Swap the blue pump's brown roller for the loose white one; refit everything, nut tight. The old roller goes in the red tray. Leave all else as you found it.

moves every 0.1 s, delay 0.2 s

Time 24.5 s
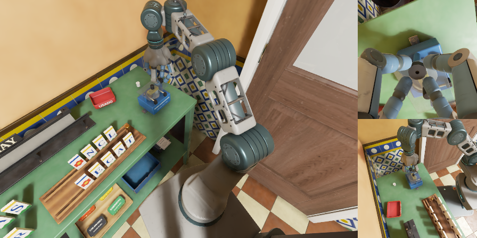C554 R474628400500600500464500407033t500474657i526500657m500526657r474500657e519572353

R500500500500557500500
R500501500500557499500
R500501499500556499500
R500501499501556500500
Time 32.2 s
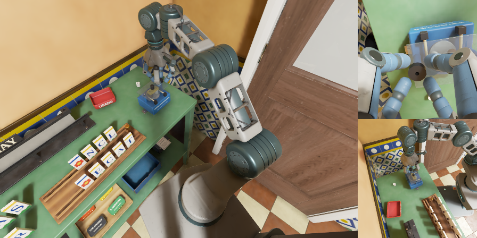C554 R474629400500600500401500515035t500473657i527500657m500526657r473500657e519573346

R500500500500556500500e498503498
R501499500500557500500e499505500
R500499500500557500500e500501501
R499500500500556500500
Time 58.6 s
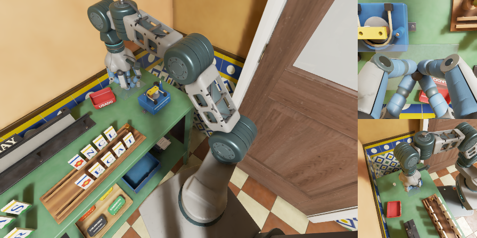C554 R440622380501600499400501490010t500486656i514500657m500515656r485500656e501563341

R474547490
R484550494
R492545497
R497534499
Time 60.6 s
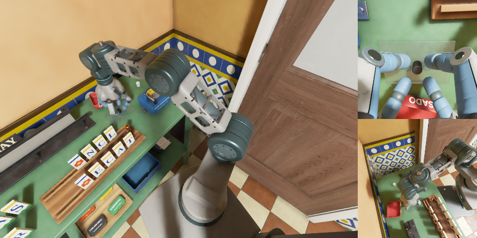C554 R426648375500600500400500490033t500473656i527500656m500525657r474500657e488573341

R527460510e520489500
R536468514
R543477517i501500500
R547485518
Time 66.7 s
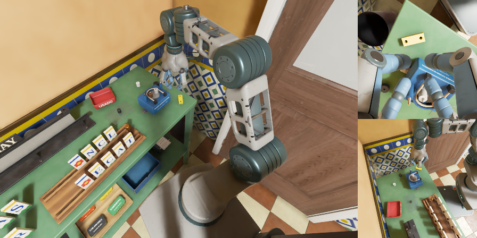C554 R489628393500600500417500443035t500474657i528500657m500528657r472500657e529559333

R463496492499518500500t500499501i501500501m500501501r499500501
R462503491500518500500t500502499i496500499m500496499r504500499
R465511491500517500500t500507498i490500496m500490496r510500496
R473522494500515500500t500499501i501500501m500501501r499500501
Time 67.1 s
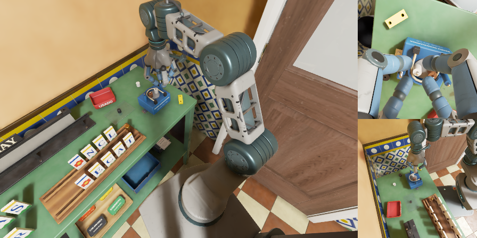C554 R475623389500600500406500466028t500477657i523500656m500524656r477500656e522559335

R483528497500511500500
R493525498500507500500e495508501
R497519499e499509499
R501513500500502501500e502505500
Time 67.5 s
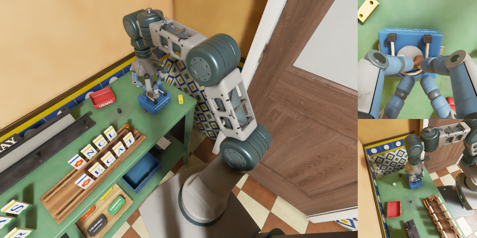C554 R463631387501600500401501488024t500478657i521500656m500521656r479500656e515561337

R501508500t500506500i495500500m500495500r505500500
R500504500500500500500i495500500m500495500r505500500
Rt500506500i495500500r505500500
R501501500500499500500t500506500i495500500m500501500r505500500
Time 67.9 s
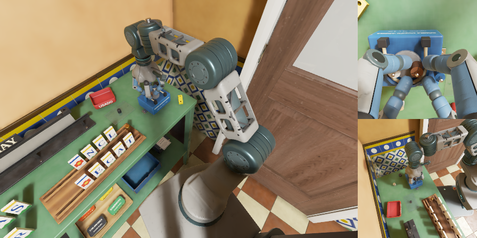C554 R463637386500600500400500492027t500477658i523500657m500523657r477500657e514563337

Rt500501499i495500500r505500500
R500501500t500500499i495500500r500500499
Rt500504499i498500499m500498500r503500499
Rt500509497i492500495m500491496r510500495
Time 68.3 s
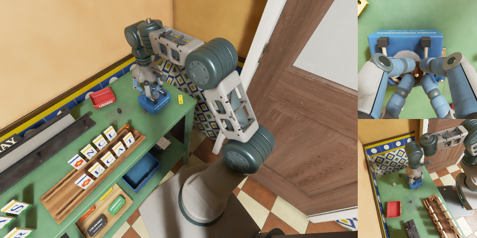C554 R463637387500600500400500491019t500483658i517500658m500520657r482500658e514563337

Rt500513495i485500492m500484493r517500492
Rt500514493i482500490m500484492r520500490
R499495500t500513493
R499488500r519500490
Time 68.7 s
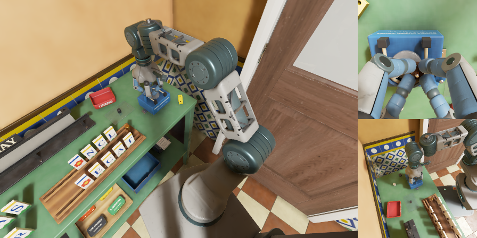C554 R463637386500600500400500491014t500484658i516500657m500517656r483500657e514563337

R499476500
R497467501
R485469502
R472478504
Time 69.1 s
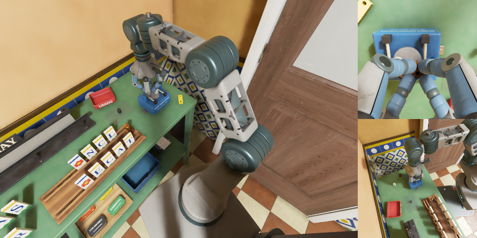C554 R462630386500600500400500491013t500485657i515500657m500517656r483500657e515562337

R457490507
R448499508
R444506508
R444510507
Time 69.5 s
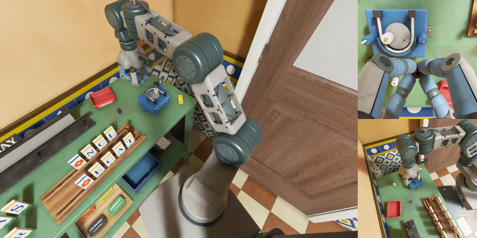C554 R449622389500600500400500490013t500485657i515500657m500517656r483500657e506563341

R444512508
R445513508
R445516508e449499505
R448520507e450499504
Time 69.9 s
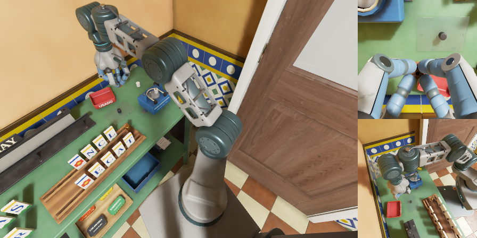C554 R426627392501600500400501490013t500485657i515500657m500517656r483500657e486570349

R454524505e457508502
R465527505
R479525504
R492521502t500511494m499485492r519500489
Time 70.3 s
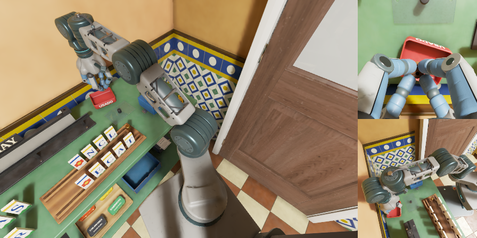C554 R405635394501600499400501490013t500485657i515500657m500517656r483500657e465573352

R499512502t500510495i485500492m499487493r518500490
R501505501t500507497i489500494m499491496r514500493
Rm499491496
Rm499491496
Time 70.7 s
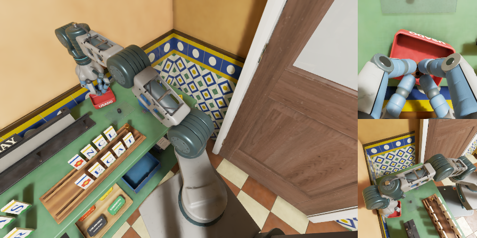C554 R401643395500600500400500491013t500485657i515500657m500517656r483500657e459578353

Rt500508496m499490495
R500502500
R500509500
R501515500
R500517500
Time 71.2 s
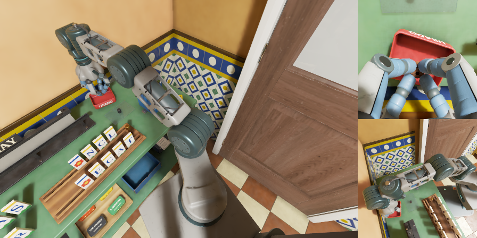C554 R401643395500600500400500490014t500485657i516500657m500518656r483500657e460578353

R500515500
R500510500
R501506500t500505498i493500497m499494497r509500496
R500503500t500501500i499500500m500499500r501500500
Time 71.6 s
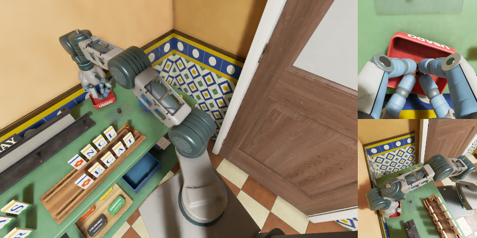C554 R401650395500600500400500490014t500485657i516500657m500518656r483500657e460579353

R500502500t500498500i502500500m500502500r498500500
Rt500496500i504500500m500504500r496500500
Rt500492499i507500499m500508500r493500499
R500502500t500492500i507500500m500509501r493500500
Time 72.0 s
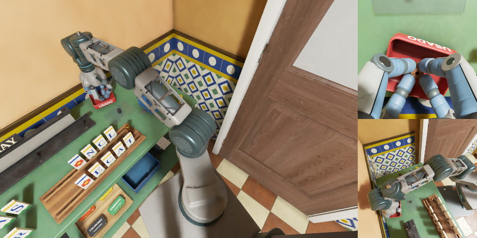C554 R401651395500600500400500490016t500483658i517500658m500518657r481500658e460579353

Rt500495500m500504501r496500500
R500499500m500500501r499500500
R500494500
R500488500i501500500m500499500
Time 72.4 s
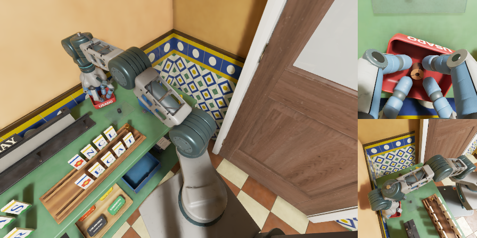C554 R402652395500600500400500490032t500475658i524500657m500526657r475500658e460579353

R503479502
R508473505m500501500
R520475513
R534482521
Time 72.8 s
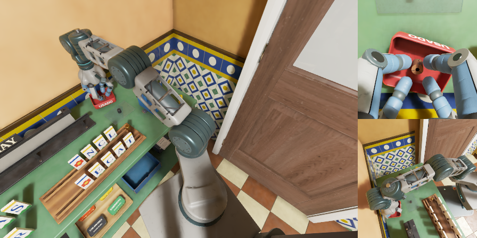C554 R402647395500600500400500490031t500475658i525500657m500525657r475500658e460578353

R544490528
R547496529e532496512
R547500530
R548502530
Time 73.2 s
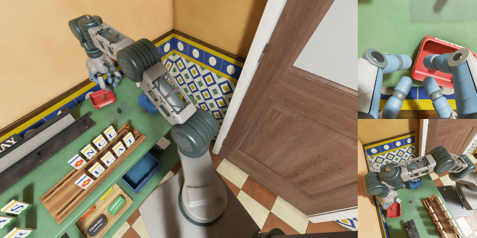C554 R414639403500600500400500490032t500475658i525500657m500526658r475500658e469573356

R543506527
R537509523
R525512516
R514514509
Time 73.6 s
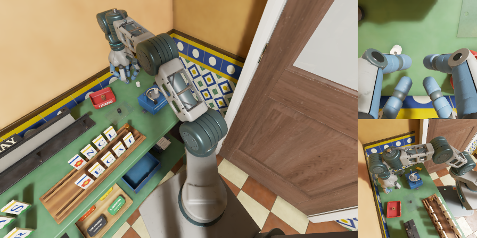C554 R434640415500600500400500490032t500475658i525500657m500526658r475500658e481573361

R505510503
R501505500
hold
hold
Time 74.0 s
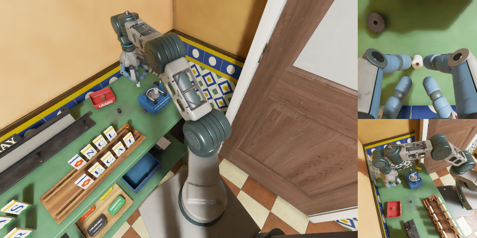C554 R441645420500600500400500490032t500475658i525500657m500526658r475500658e485574363

R499506501
R498511501
R498514500
R499513500
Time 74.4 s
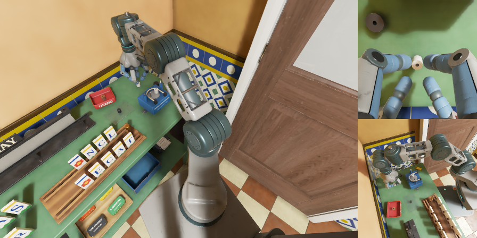C554 R441646420500600500400500490032t500475658i525500657m500526658r475500658e485574363

R501511500500501500500
R501508500t500505500i495500500m500495500r505500500
R500504500
Rt500505500m500495500r505500500
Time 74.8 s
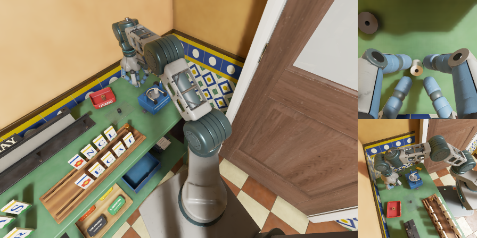C554 R441651420500600500400500491032t500475658i525500657m500526658r475500658e484575364

R500500500500499500500t500506500i495500500m500495500r505500500
Rt500505500i495500500m500495500r505500500
Rt500506500i495500500m500495500r505500500
Rt500501500i495500500m500499500r501500500
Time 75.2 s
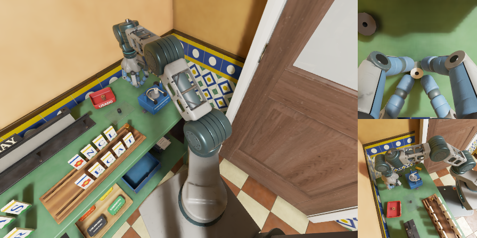C554 R441652420500600500400500491020t500481658i520500657m500520658r480500658e484576364

Rt500505497i494500497m500493496r507500496
Rt500509494i488500493m500485492r514500492
Rt500513493i482500489m500480489r520500489
R500497500i483500490r518500490
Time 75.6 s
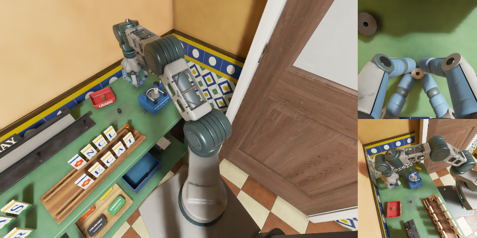C554 R441652420500600500400500490016t500483658i517500658m500519658r482500658e484576364

R500491500
R502482497
R506472491t500511495
R512466482e517481484
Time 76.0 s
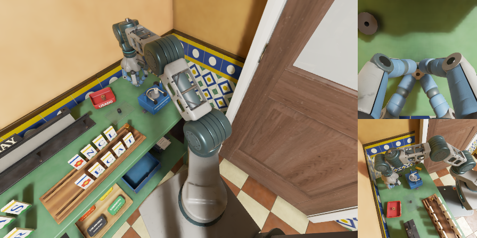C554 R441651420500600500400500490014t500485657i516500657m500518658r484500657e484575364

R517464474
R521466468500500500500
R523468464
R525471462
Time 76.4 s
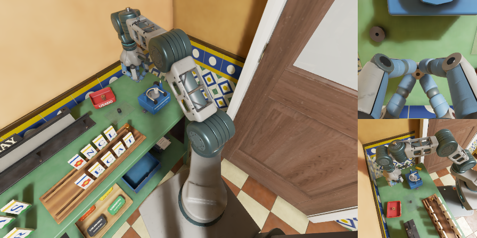C554 R444640415500600500400500490014t500485657i516500657m500518658r484500657e490567358

R526474461
R525481462
R523489465
R517500473
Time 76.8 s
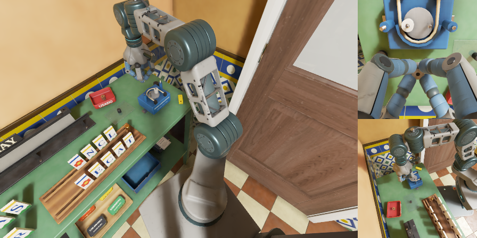C554 R455625398500600501400500490014t500485657i516500657m500518658r484500657e503556344

R510511484
R504516494
R501514498
R500509500
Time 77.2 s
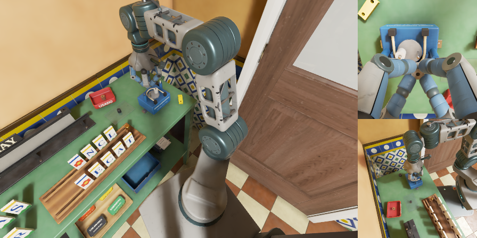C554 R462625387500600501400500491014t500485657i516500657m500518658r484500657e512551335

R500504500
hold
hold
R500501500
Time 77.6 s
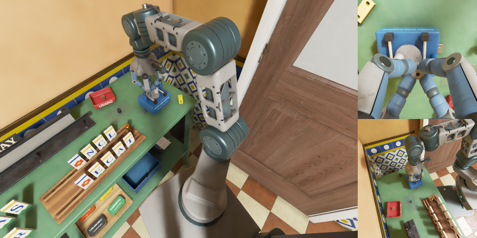C554 R463629387500600500400500490014t500485657i516500657m500518658r484500657e512552336

R500502501
R500503501
R500504501
R500505500i484501491m499480489r517501491
R500505500t500510495i484501491r517501491
